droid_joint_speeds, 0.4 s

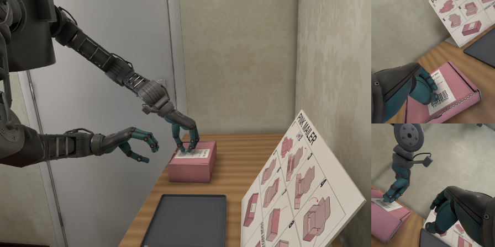R joints 13 47 -86 116 -70 -90 109, 375 -168 950, 76 -12 -63, 62 -11 77, 36, tips 15 21 124, 21 72 126, 4 72 125, -12 73 122. L joints 44 19 -80 93 13 -64 63, 495 -44 904, 2 -1 -100, -95 30 -2, 7, tips 15 -35 125, 21 -58 125, 4 -58 125, -13 -59 122. Torso joints 658. Base. Camera 416 -1017 1283, 8 96 -28, 99 -11 -7

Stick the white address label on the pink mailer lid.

[0.00, 0.00, 0.00, 0.00, 0.00, 0.00, 0.00, 0.62, 0.000, 0.000, 0.000, 0.000, 0.000, 0.000, 0.000, 0.000, 0.000, 0.000, 0.000, 0.000, -0.01, -0.01, 0.00, -0.03, -0.02, 0.02, 0.00, 0.92, 0.000, 0.000, 0.000, 0.000, 0.000, 0.000, 0.000, 0.000, 0.000, 0.000, 0.000, 0.000, 0.000, 0.000, 0.000, 0.000]
